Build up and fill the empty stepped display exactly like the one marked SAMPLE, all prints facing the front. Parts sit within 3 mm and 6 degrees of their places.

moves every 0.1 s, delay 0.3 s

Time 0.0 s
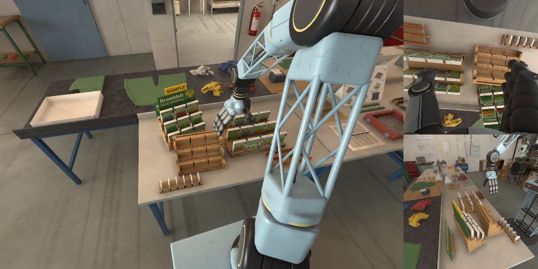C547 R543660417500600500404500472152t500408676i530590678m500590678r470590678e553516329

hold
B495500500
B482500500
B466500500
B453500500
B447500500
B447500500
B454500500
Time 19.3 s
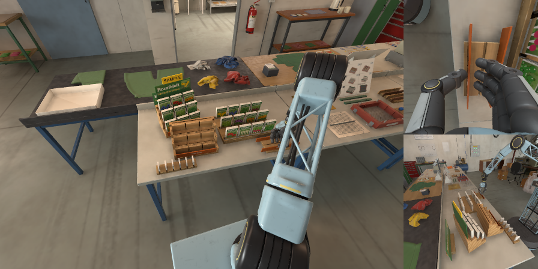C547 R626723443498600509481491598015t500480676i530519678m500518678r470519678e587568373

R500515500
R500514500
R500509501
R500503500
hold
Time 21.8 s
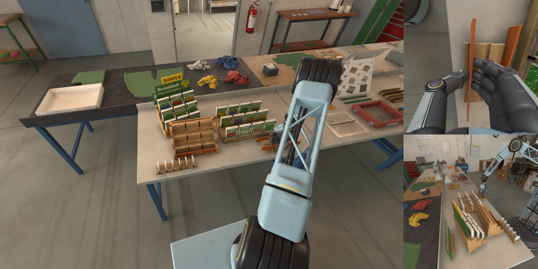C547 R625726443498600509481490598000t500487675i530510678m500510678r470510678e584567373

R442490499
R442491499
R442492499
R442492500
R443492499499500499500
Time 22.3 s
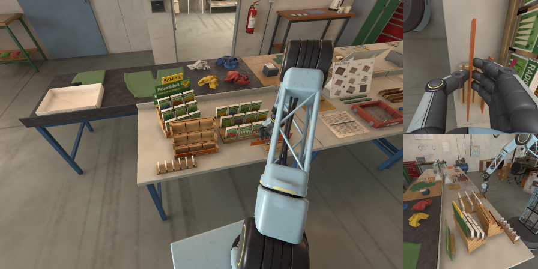C547 R599716442499600510481490598000t500487675i530510678m500510678r470510678e566555372

R443491499e455489498
R442491499e456491497
R442492499
R442493499
R442492500
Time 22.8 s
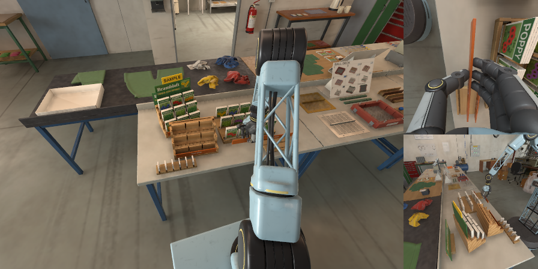C547 R569712442500600509481491598000t500487675i530510678m500510678r470510678e545550371

R442492499500500499500
R443492499
R442492499
R442492499
R442491499
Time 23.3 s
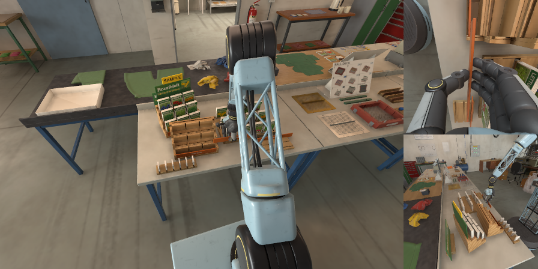C547 R539708442501600509481491598000t500487675i530510678m500510678r470510678e525547367

R442491499
R442492500500500499500e459502487
R443493500e459504486
R443494500
R447496499
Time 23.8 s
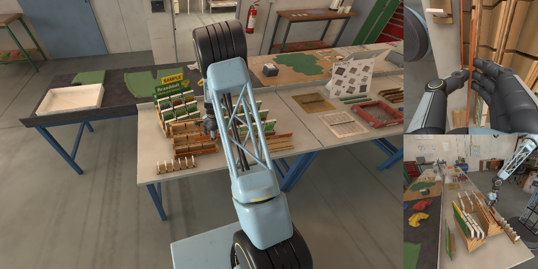C547 R510704441501600509481491598000t500487675i530510678m500510678r470510678e505546361

R460502499
R475509499
R489508500
hold
hold
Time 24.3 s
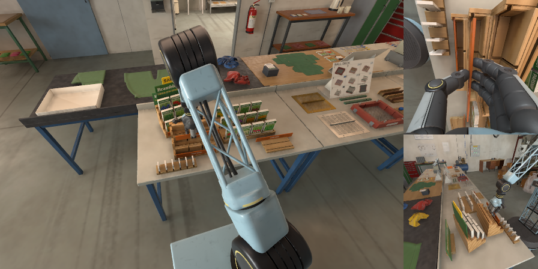C547 R485703441502600509481491598000t500487675i530510678m500510678r470510678e491550357

hold
R501503500501498500500
R502506500501497501500
R502508500
R501508501
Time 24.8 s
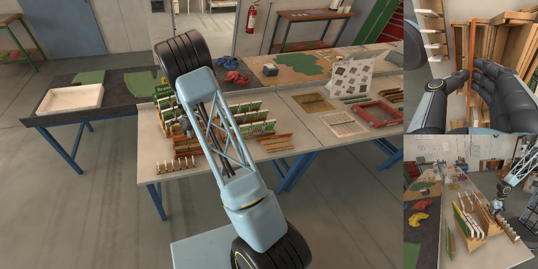C547 R483704441502600509481491598000t500487675i530510678m500510678r470510678e491550357

R498506499
R497504499
R499502499500500501500
R500502500500500502500
R501503500500500503500
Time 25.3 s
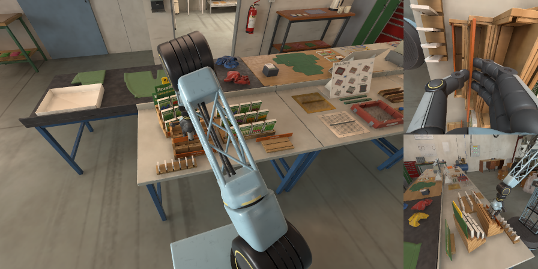C547 R483708441501599510479490597000t500487675i530510678m500510678r470510678e491552359

R502503500
hold
R500501500500500501500
hold
hold
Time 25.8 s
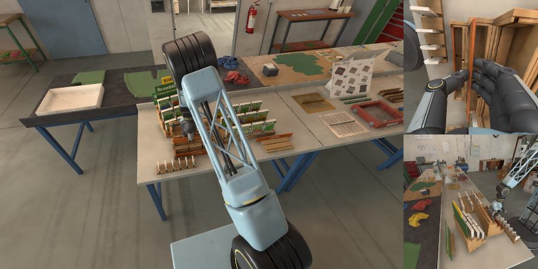C547 R483709441498599510479490597000t500487675i530510678m500510678r470510678e494552361

R501501499504500501500t500511496r500494498
R501503498508500502500t500509496i500495498m500495498r500496498
R501504497513500503500t500507497m500496499r500496499
R501506497516500503500t500506498i500496499m500497499r500497499
R500507497518500503500
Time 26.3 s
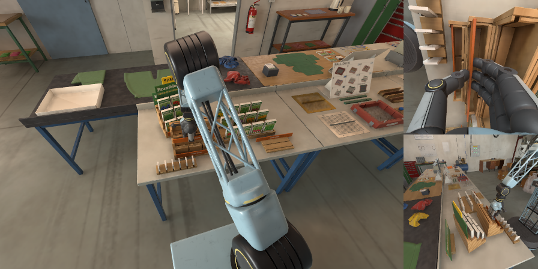C547 R483710441496599513479486597000t500487675i530510678m500510678r470510678e496551360

R501508497518500503500t500505498
R501509497518500504500i500496498m500497499r500497499
R501510498519500504500
R501512498518500504500t500504498
R500512498517500504500e520519522
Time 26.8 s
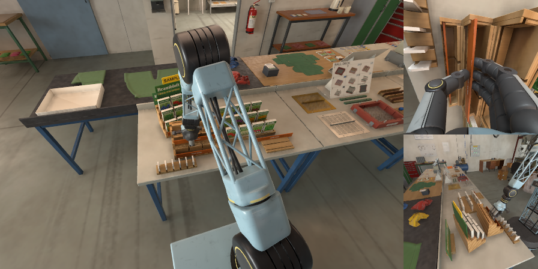C547 R483713441491591540481459589001t500486675i530511678m500511678r470510678e504548362

R500511499514500503500t500504499e514519520
R500509499510499503500e508517516
R500505499506499502500e504511509
Rt500503500e502506504
hold
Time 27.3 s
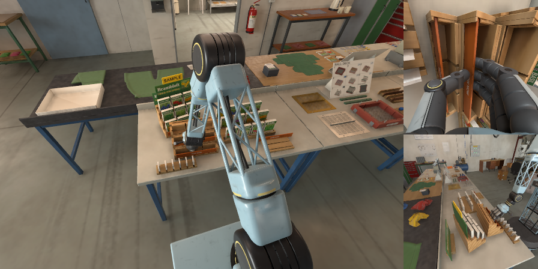C547 R483718440487576564484435574003t500486675i530512679m500512679r470512679e512555371

R499502501m500494497
Rt500502500i500495498m500495498r500496498
Rt500501500i500498500m500498500r500499500
Rt500499500i500501500m500501500r500501500
hold
Rt500498500i500501499m500501499
Rr500501499
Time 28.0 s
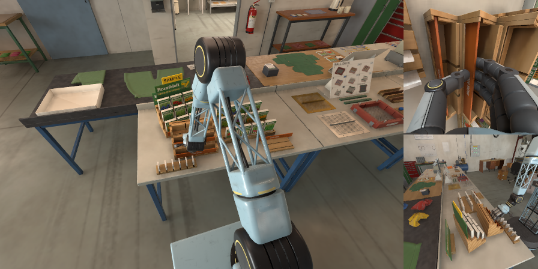C547 R483719440486573566484432572005t500486675i530515680m500514680r470514680e513556372

Rt500495501i500503500m500503500r500503500
Rt500490501i500507499m500508499r500508499
Rt500486502i500508499m500509499r500509499
Rt500485502i500504499m500504499r500505499
Rt500484503
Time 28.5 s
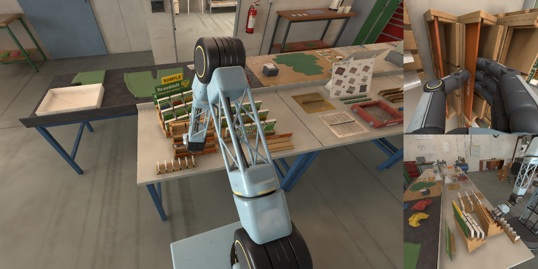C547 R483719440486573567484432572010t500485674i530519679m500518679r470518679e513556372

Rt500486503
Rt500495502i500499500
R500500500t500497501m500501500r500501500
R501496499t500502500i500498499m500498499r500498499
R501486499499500500500t500506499i500496499m500496499r500496499
R501476499497500499500t500507498
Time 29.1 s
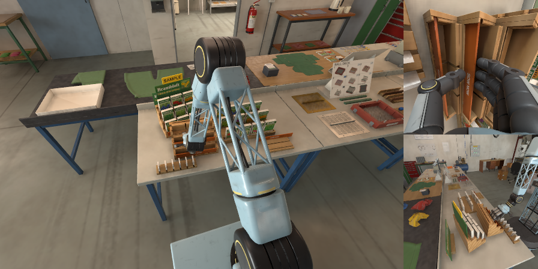C547 R483718440485573567484432571022t500476674i530521678m500521678r470520678e513556371

R501477499491500498500t500506498m500497499
R500483499484500496500t500496502i500503501m500503501r500504501
R500487500480500496500
R499487500479500496500
R500487499479500496500t500498501
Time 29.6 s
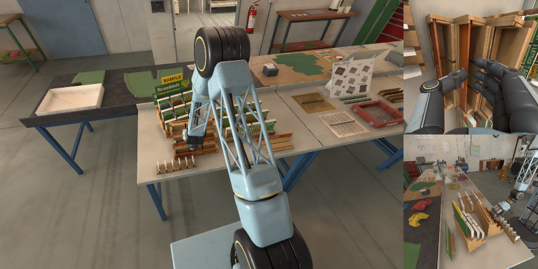C547 R484710439488581558483441579013t500481673i530518677m500518677r470518677e512546363

R499487499479500496500
R499488499480500495500
R500489500481500495500
R500491500484500496500
R502492500488501497500
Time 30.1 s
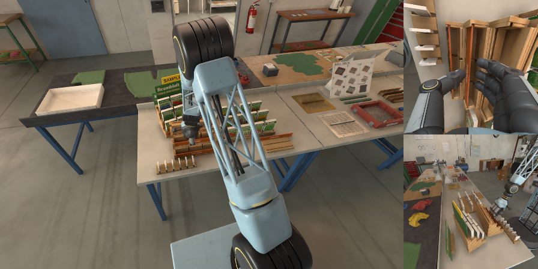C547 R484704438493596526480473594021t500477676i530521678m500521678r470521678e498543354

R510490499
R520487499498500499500
R535491498
R548498498501500500500e525491504
R555506497e530493508
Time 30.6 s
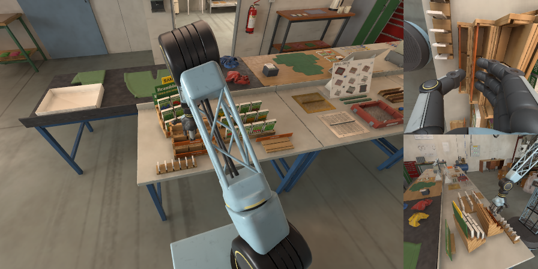C547 R488699437497599510479490597021t500477676i530521678m500521678r470521678e496543354

R556508496501500500500e533495510
R556509497501500500500e536497511
R556509498502501501500e537498510
R556509497e538499510
R556509497501500500500e540500510
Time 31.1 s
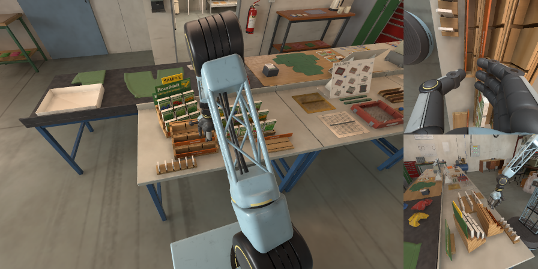C547 R514701436497599511479488597021t500477676i530521678m500521678r470521678e511540357

R555509500502500500500e541502510
R555510502
R555509505502500500500
R555509507
R555510510502500500500
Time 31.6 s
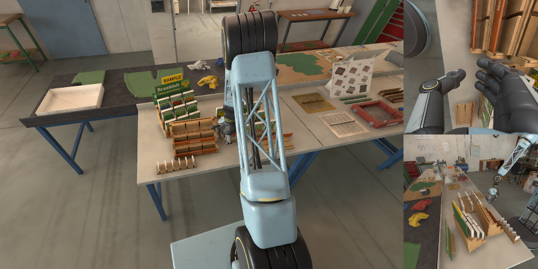C547 R542706435497599514480485597021t500477676i530521678m500521678r470521678e532541363

R554510513
R553510515502501501500
R552509518
R552509520502501500500
R550509522502500500500
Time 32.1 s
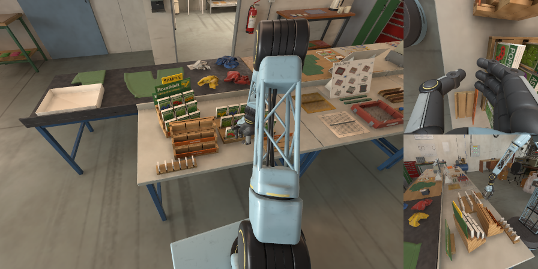C547 R570711441496599517480483596021t500477676i530521678m500521678r470521678e553547367

R550509523502500500500
R551510523502500500500e530523509
R551510523502501500500e529525509
R549510523502501500500e529526508
R548510522502500500500e529527507
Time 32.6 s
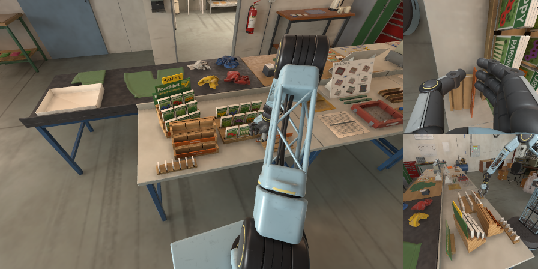C547 R597715452496598519481481596021t500477676i530521678m500521678r470521678e570558372

R545511521503500500500e527528507
R535513516e522524505
R522514510
R510509505
R502503502
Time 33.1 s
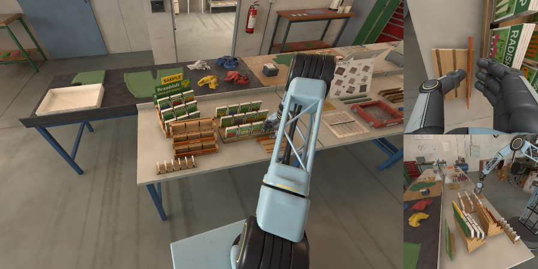C547 R620721462495598521481478596021t500477676i530521678m500521678r470521678e583572376

hold
hold
R500507500
R499514499499500500500
R499517499498500500500
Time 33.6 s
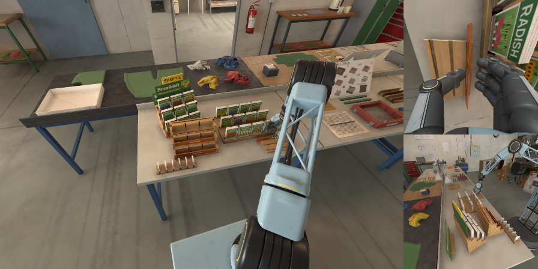C547 R622724464496597522481477596021t500477676i530521678m500521678r470521678e585574377

R499515500
R499514500
R499514499
R500509500
hold
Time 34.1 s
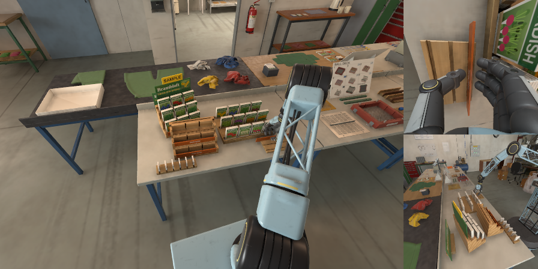C547 R622731463496598520481479596021t500477676i530521678m500521678r470521678e586580379

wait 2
Rt500503500i500497500m500497500r500497500
Rt500504500i500496500m500496500r500496500
Rt500504500i500496500m500496500r500496500
Rt500504500i500496500m500496500r500496500
Rt500504500i500496500m500496500r500496500
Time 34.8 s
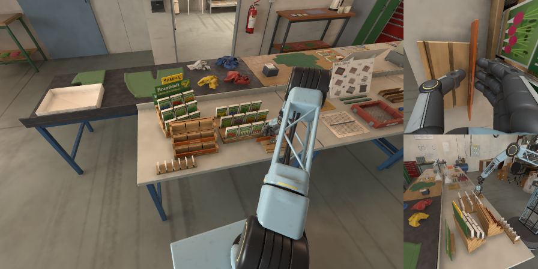C547 R622733463496598521481479596019t500478676i530520678m500520678r470520678e586582380

Rt500504500i500496500m500496500r500496500
Rt500504500i500495500m500495500r500496500
Rt500504500i500495500m500495500r500495500
Rt500504500i500495500m500495500r500495500
Rt500499500i500495500m500499500r500495500
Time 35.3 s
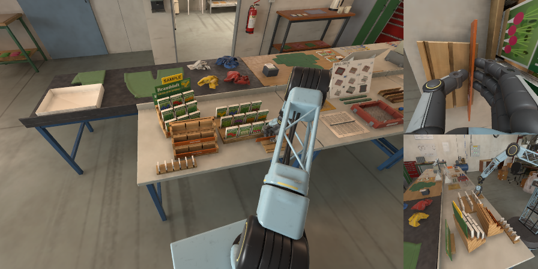C547 R622733463496598521481479596007t500484676i530514678m500514678r470514678e586582380

Rt500502499i500499499m500499499r500499499
Rt500508496i500497498m500497498r500498498
Rt500514494i500496497m500494497r500496497
Rt500514494i500494498m500494498r500494498
Ri500494498
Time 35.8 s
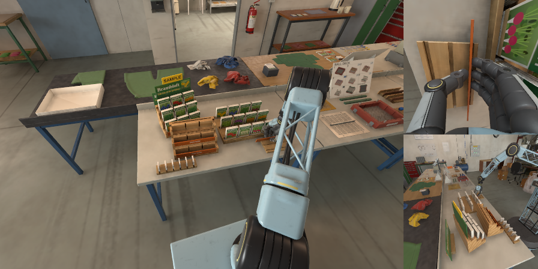C547 R622733463496598521481479596003t500484676i530510678m500510678r470510678e586582380

Rt500512495m500493498
R498493499
R494480498
R483471494499500499500
R466471489
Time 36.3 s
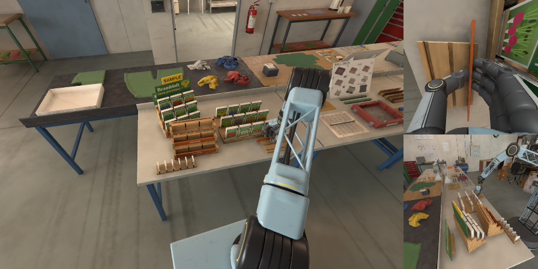C547 R622733463496598521481479596000t500487675i530510678m500510678r470510678e586581380

R452477485498500499500
R447481483
R446483482
R446484482498500499500
R446485482e457475493
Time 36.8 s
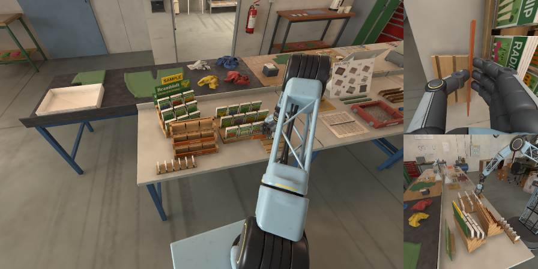C547 R607721459497598520481480596000t500487675i530510678m500510678r470510678e574565376

R445485482
R445485483498500500500
R446484485
R444485488498500499500
R444485490498500499500
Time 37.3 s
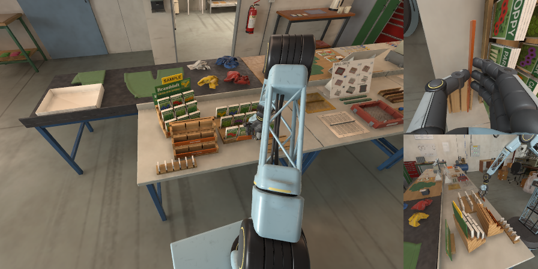C547 R579713449498598518481482596000t500487675i530510678m500510678r470510678e554552371

R443484493498499499500
R443484496
R443484498498500499500
R443485501e453496488
R443485505498500499500
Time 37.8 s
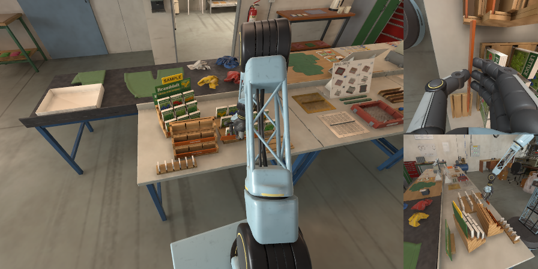C547 R550705444499599516480484597000t500487675i530510678m500510678r470510678e532544365

R444485507
R444485509
R444485509499500499500
R443485510
R443485510499500499500
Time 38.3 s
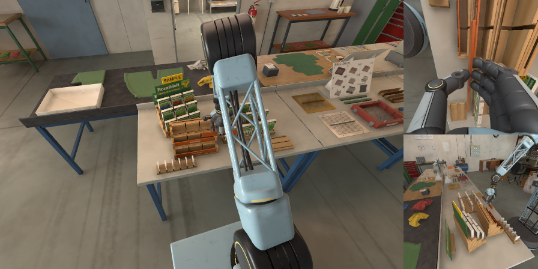C547 R522697446500599513481487597000t500487675i530510678m500510678r470510678e511543359

R445486509499500500500
R446487509499499500500t500511496m500492496r500493497
R454494508499500500500
R467503506499500500500e479513500
R482507503e486511502
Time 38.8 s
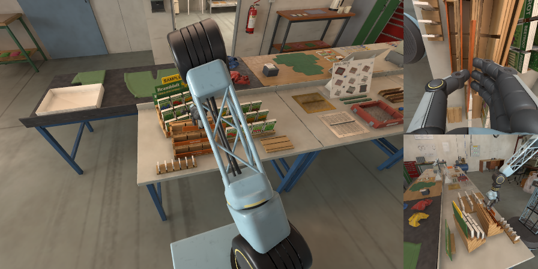C547 R493690451501599512481489597000t500487675i530510678m500510678r470510678e495546355

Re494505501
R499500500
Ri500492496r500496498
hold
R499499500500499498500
